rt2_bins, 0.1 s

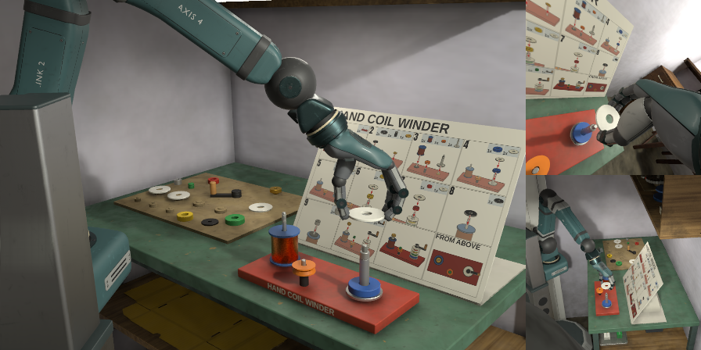R 117 -503 168, 0 -1 -100, 8 -100 1, 51, tips 14 13 124, 24 78 125, 7 80 125. Base. Camera -767 -462 495, 95 13 -29, 13 -99 -4

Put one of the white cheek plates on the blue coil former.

0 128 128 127 128 128 128 160 128 128 128 128 128 128 128 128 128 128 128 128
